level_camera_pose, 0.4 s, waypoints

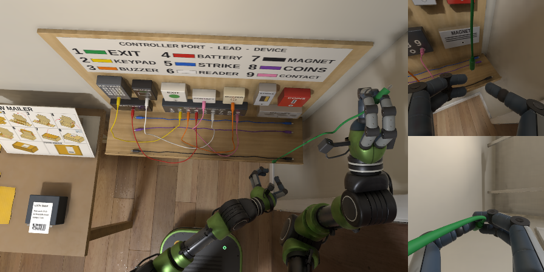R 267 462 174, -21 -82 53, -12 -52 -85, 0, tips 0 -8 128, 12 3 129, -12 11 129. L 221 1088 104, 38 51 77, 88 6 -47, 28, tips 0 23 130, 12 -22 130, -12 -22 131. Base. Camera 1268, -2 98 22, 100 2 0
R567616293479418553488448415000t500500500i500500500m500500500 L555772276538551577588506453028t500500500i500500500m500500500 B500500500

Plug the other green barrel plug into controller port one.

R567615293t500508496i500497498m500481484 L558771280537550579588510453028i500499500m500499500
